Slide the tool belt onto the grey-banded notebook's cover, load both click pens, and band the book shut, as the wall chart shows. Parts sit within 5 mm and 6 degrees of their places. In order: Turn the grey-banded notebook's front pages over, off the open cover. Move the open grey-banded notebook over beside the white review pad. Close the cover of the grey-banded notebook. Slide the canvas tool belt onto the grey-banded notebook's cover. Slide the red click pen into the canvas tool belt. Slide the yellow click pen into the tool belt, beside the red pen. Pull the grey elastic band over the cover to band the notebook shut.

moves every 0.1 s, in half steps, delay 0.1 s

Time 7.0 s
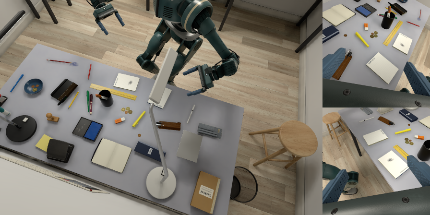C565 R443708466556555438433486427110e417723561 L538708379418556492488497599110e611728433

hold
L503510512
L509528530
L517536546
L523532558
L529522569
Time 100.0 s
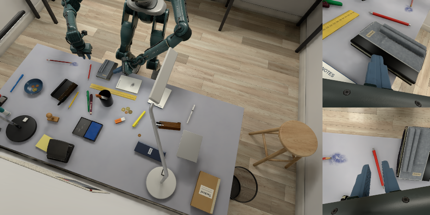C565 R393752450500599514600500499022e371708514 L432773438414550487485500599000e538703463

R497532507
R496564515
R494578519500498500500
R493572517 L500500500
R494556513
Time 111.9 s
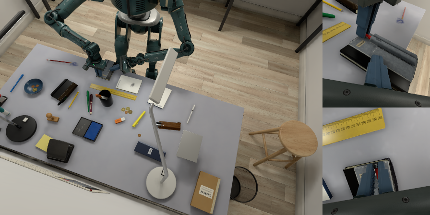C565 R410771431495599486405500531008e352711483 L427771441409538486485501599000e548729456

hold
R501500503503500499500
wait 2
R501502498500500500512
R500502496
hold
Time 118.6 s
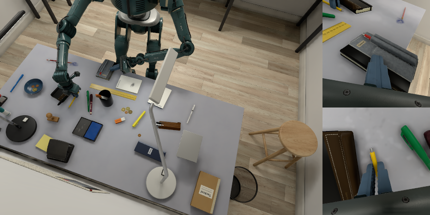C565 R378775393500600500595500469007e371714468 L427771441409538486485501599000e548729456

R499446497
R501452498501496498500
R506472502501478498500
R508492506501458498500
R511502509502442501500
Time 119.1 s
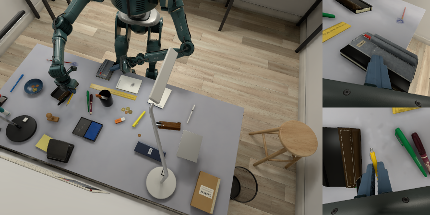C565 R379763394500600500598500480007e367709468 L427771442409538486485501599000e548730456

R513504510502432501500
R517502512503424499500
R519502512503420499500
R518504514502418501500e489494506
R518504514502418501500
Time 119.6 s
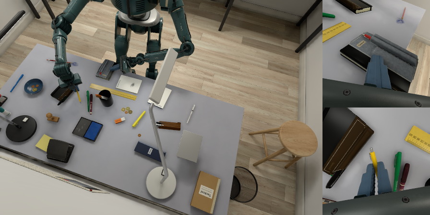C565 R383764397499600502588500547007e365709470 L427771441409538486485501599000e548730456

R520502515501418498500
R522502516501418498500
R520502513500418500500
R520502513501416503500
R520504515501418503500
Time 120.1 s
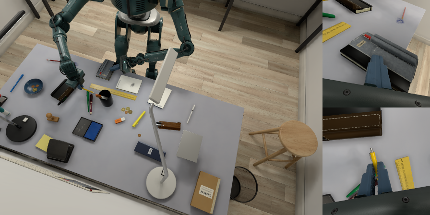C565 R389764402497600501528500596007e362709472 L427771441409538486485501599000e548730456

R520502513500418500500e488492508
R520504513500418500500e488490508
R520502513500418500500
R520504513500418500500
R519504512498420499500
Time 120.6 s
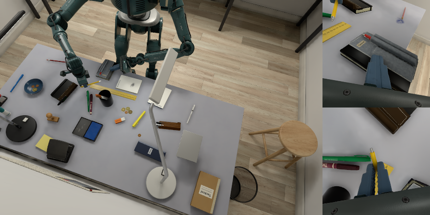C565 R394764406495600497451500587007e360707473 L427771441409538486485501599000e548729456

R515504511498422499500
R516502509500428500500
R515502506500438500500
R510506507498450499500
R508522508498472499500
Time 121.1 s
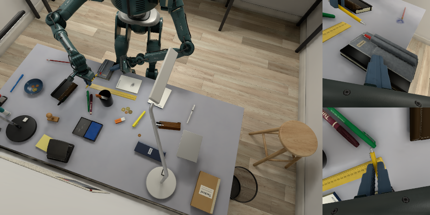C565 R399764409497600494408500539007e358707475 L427771441409538486485501599000e548729456

R503538508
R500534504
R499524502500500500500
R500512500
hold
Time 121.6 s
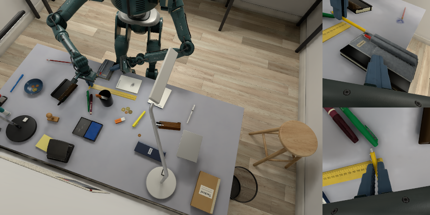C565 R400771411498600493405500531007e357710477 L427771442409538486485501599000e548729456

hold
hold
R500504504e495494502
R503504514
R505502519
R507502520
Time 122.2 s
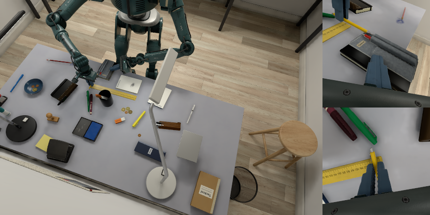C565 R400771412498600493405500531007e356709477 L427771442409538486485501599000e548729456

R506500522502500501500
R506500522
R503502512503500499500
hold
hold
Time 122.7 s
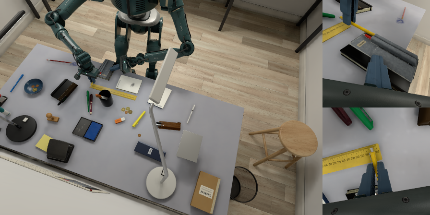C565 R402771418498600494405500531007e354710479 L427771442409538486485501599000e548729456

R500502500
R501502503
R507502520504500500500
R514502539507500499500
R513502540508500497500
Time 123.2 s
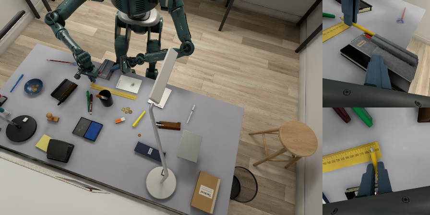C565 R402771420498600495405500531007e354710480 L427771441409538486485501599000e548729456

R511500531508500497500
R506500516
R502500505503500499513
hold
hold
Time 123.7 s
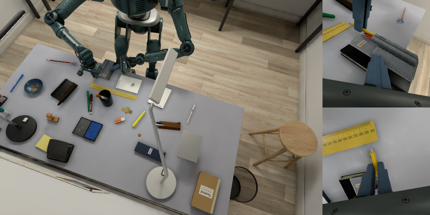C565 R405772427500600499405500532007e352711482 L427771441409538486485501599000e548729456

R499502497500500500500
R497502492
R488502473
R477500451
R477502442
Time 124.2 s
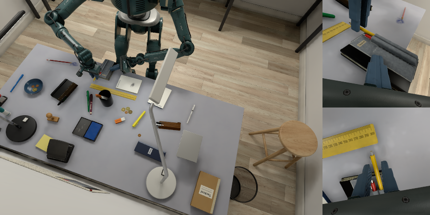C565 R403771425500600499405500532020e353710481 L427771442409538486485501599000e548729456

R481504444
R487502464
hold
R499502497
R499502497500500500480
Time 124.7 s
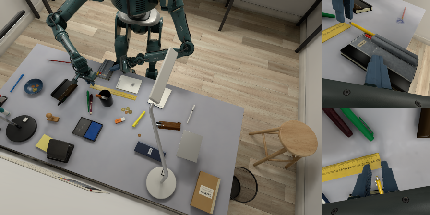C565 R399771414500600500405500531020e357710477 L427771441409538486485501599000e548729456

hold
R500502500
R500502500
R499502502
R504502517
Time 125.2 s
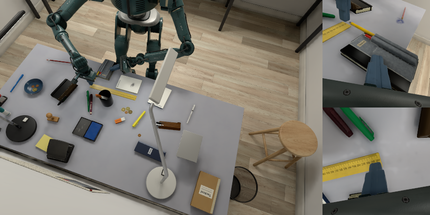C565 R400771414500600499405500531000e357710477 L427771442409538486485501599000e548729456

R512502533
R516502539
R513502540
R513502540
R512502538
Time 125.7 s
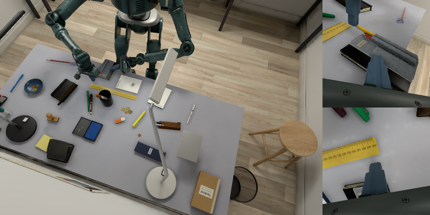C565 R402771422500600499405500531000e353711480 L427771442409538486485501599000e548729456

R510502528e490494509
R507500520
hold
hold
hold
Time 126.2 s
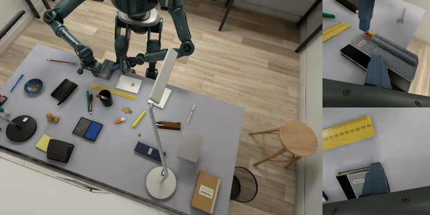C565 R405771429500600499405500531000e351710483 L427771442409538486485501599000e548729456

R501502503
R502502505
hold
hold
hold
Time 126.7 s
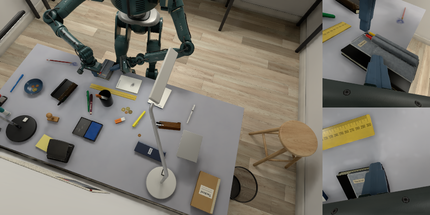C565 R405771430500600499405500532000e351710483 L427771441409538486485501599000e548729456

R500486500
R497468497
R497450503
R496446509
R499466508
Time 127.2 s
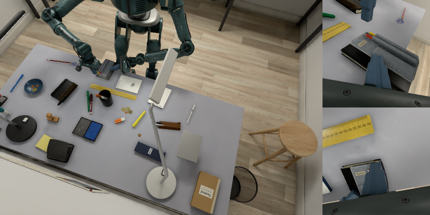C565 R404763430500600499405500531000e350707483 L427771442409538486485501599000e548729456

hold
hold
R499502497
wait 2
L508532497
L509532493 B498500499
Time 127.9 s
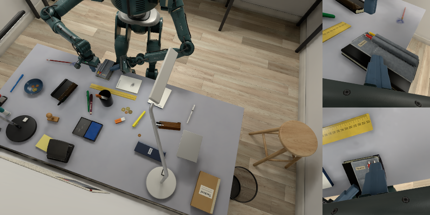C565 R404760431500600499405500531000e349706484 L427771442409538486485501599000e548729456

L509532489 B496500497
L511532485502496490500 B495500495
L512532481 B493499494
L517532477504494491500 B491499493
L518532473 B489499492
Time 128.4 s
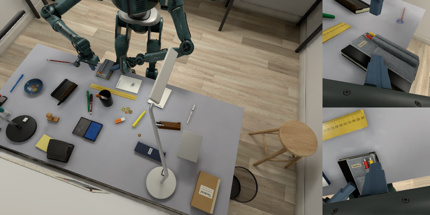C565 R403760435500600499406500533000e348706487 L426771441408538487486501599000e547728456

L517532470502494490500 B488500491
L519532467502494490500 B488500490
L519532465502494490500 B487499489
L518532462502492490500 B485499489
L520532463 B484499488
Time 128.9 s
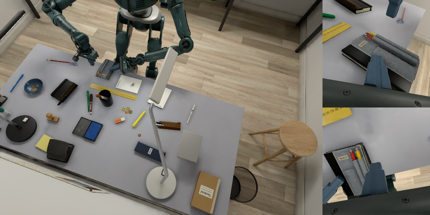C565 R400760444500600499407500537000e347706498 L426771441408538487486501599000e546725458

L522532459504494491500 B484499488
L521532457504492491500 B485499488
L522532459502492490500 B484499487
L523532462502492490500 B484499487
L520532463 B485499488
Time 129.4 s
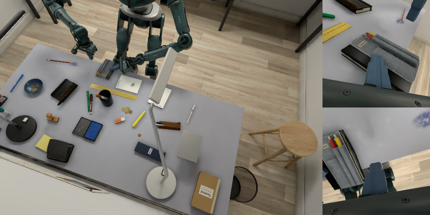C565 R396760456500600499409500541000e347706513 L426771442409538486486501599000e544721461

L520534463502494490500 B486500489
L519534465502494490500 B487500489
L520534467502494490500 B487499490
L517534470504494491500 B488499491
L515534476504494491500 B490499492
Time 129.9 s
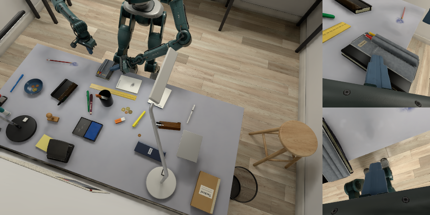C565 R394760467500600499411500545000e347706526 L426771442408538487486501599000e542718464

L516534478 B492500493
L514534482502496490500 B493500495
L513534486 B495500496
L510534491 B497499497
R499502497
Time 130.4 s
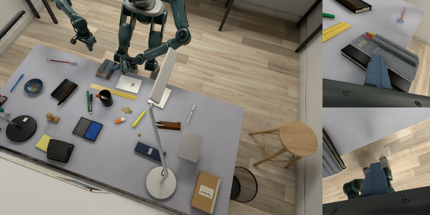C565 R393760472500600499412500547000e347706533 L427771441408538487486501599000e540716466

hold
hold
R511508496479516493518 L499510497500500500500
R522514494456532486500 L499518497
R526514496450536481500 L500526500
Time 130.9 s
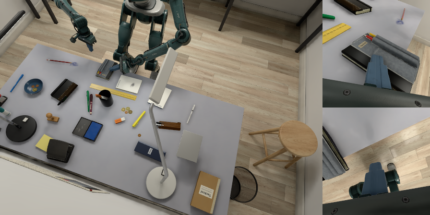C565 R395761472503599488416509554000e346706536 L426771441408536487486501599000e540717466

R527510494450534481500 L504532502
R527510494449536482500 L506534502
R524510495449536482500 L506534502
R522510494450536481500
R521508496450536481500
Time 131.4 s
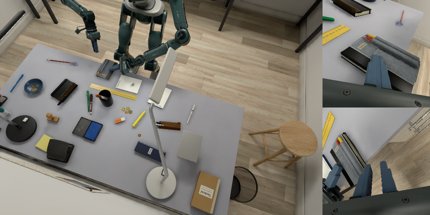C565 R402763471508580440443553563018e342714554 L425771441407534487487501599000e540718467

R519506495449536482500
R519504497449536482500
R519502497449536482500
R518504499448536484500
R517502501446536483500
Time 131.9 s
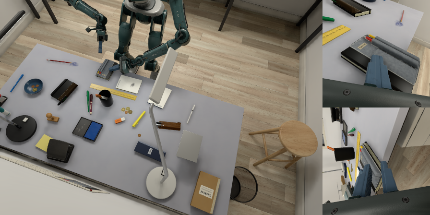C565 R408764471494542410475587542018e350732566 L425771441407534487487501599000e540719467

R515502504449536482500
R517502507449536482500
R517502507451534483500
R509500504468520488500
hold
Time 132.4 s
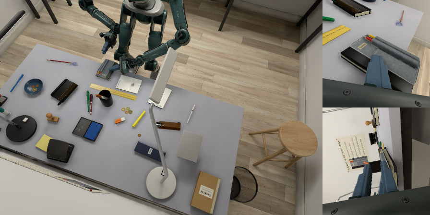C565 R412764473467502406500600502018e371751573 L425771441407534487487501599000e540719467

R499500497
hold
R500504496
R496520485
R494538473
R494544467e511506474
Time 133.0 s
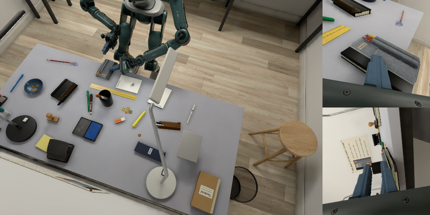C565 R412766472466500406500600500018e373753572 L425771441407534487487501599000e540719467

R494540467e510506472
R496528470
R499516476
R507508483
R511504489
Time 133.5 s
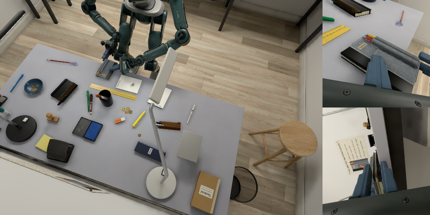C565 R412774464467500406500600500018e376754566 L425771441407534487487501599000e540719467

R509502495
hold
hold
R509502495500498500482
hold
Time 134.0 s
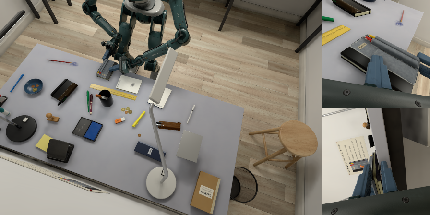C565 R412774464466500406500600500018e378755566 L425771441407534487487501599000e540719467

hold
hold
hold
hold
R501500498508498512500
R499496497513496525500
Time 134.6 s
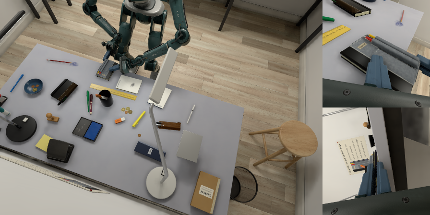C565 R413774464465499406500600499005e378755565 L425771441407534487486501599000e540719467

R496494498515496537500
R496490498518498545500
R496486498518498549500
R496486498517500551500
R499484497517500551500e488492488
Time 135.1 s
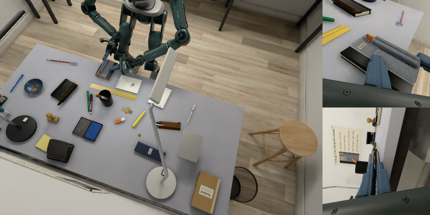C565 R412772464467501406465593513005e376754565 L426771441407534487486501599000e540719467

R499484497519500552500
R502484496517498551500
R504484495517498551500
R507486494519500552500
R509488493517500551500
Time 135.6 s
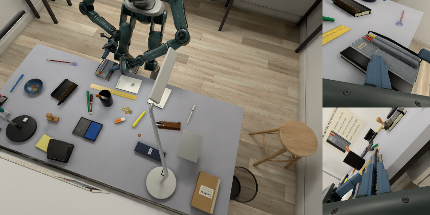C565 R413767463467500406426562527005e373752562 L425771441407534487487501599000e540719467

R509492493516498548500
R512494492517498546500
R512494492515498546500e502496479
R512496492514498543500e502496479
R509500493511498535500e503498484
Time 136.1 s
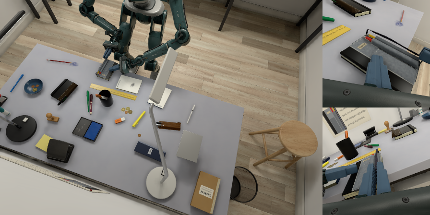C565 R416765462466501406407517533005e374752558 L425771441407534487487501599000e540719467

R507502494507498525500
R504502495505500513500
R502500496501500507510
hold
R501502498500498500500
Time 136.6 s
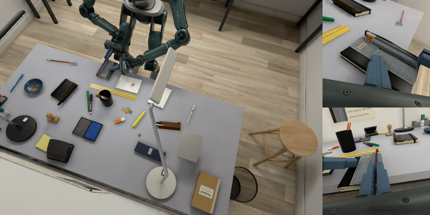C565 R418765462466500406406495534007e375752555 L425771441407534487487501599000e540719467

hold
R500504500
R502502510
R508502521
R511504526
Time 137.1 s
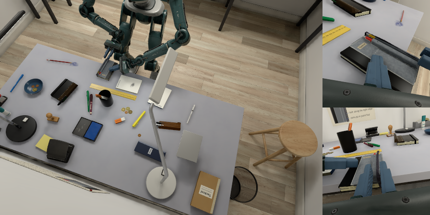C565 R418765462467500406406495533015e375752556 L425771441407534487487501599000e540719467

R509504525
R503502514
hold
R499502497
hold
R500502496
R496502485499500497500
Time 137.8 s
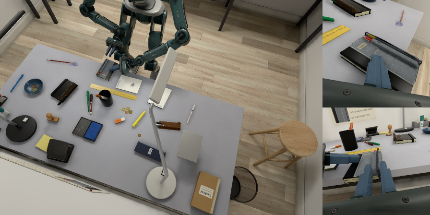C565 R420765468467500406406495533015e375753559 L425771441407534487487501599000e540719467

R489502474498500495500
R487502470499500493500
R488504473499500493500
R494508484
R498508495
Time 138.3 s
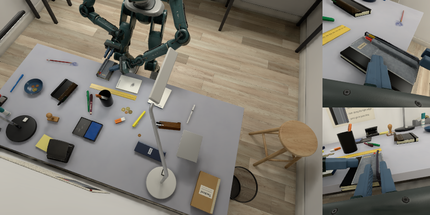C565 R418765462467500406406500533015e375752556 L425771441407534487487501599000e540719467

hold
R499504497
R499504497
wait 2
R498506499
R498508499
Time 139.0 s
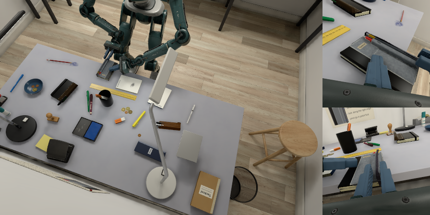C565 R418766461467500406406500533015e375752556 L425771441407534487487501599000e540719467

hold
hold
hold
hold
R498504499502500501485
hold
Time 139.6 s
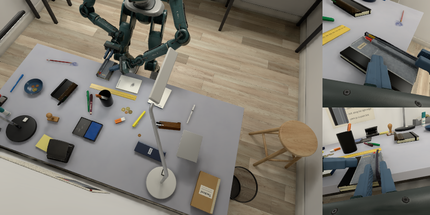C565 R418766461467499406406500533015e375752556 L425771441407534487487501599000e540719467

hold
R501504498
hold
hold
R501498498
R498494499
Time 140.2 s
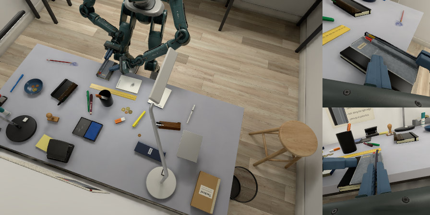C565 R418766462466499406406500534005e375752556 L425771441407534487487501599000e540719467

R496494500
R493496501
R493500501500500500500
R496504500500500500510
hold
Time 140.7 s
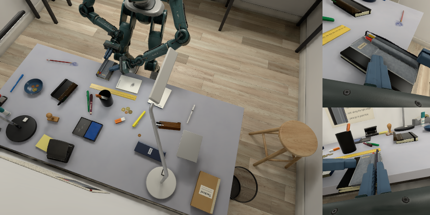C565 R417766462466500406406500534005e374752557 L425771441407534487487501599000e540719467

hold
hold
hold
hold
R499496497
R497488497500498500500
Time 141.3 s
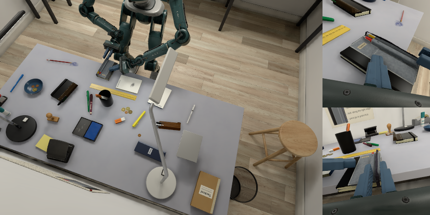C565 R417766462467500406406500533015e374752557 L425771441407534487487501599000e540719467

R489490491500490500500
R481498483501480498485
R475502478501472498500
R472502479500470500500e438454502
R470504478500470500500
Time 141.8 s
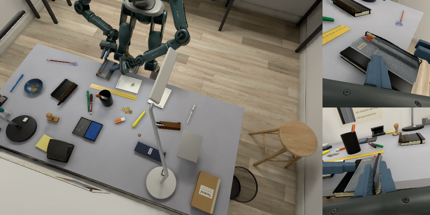C565 R413764459480500402402500520015e366746558 L425771441407534487487501599000e540719467

R472504479501472498500
R478508480501478498500
R485512480501486498500
R490516478
R495516481
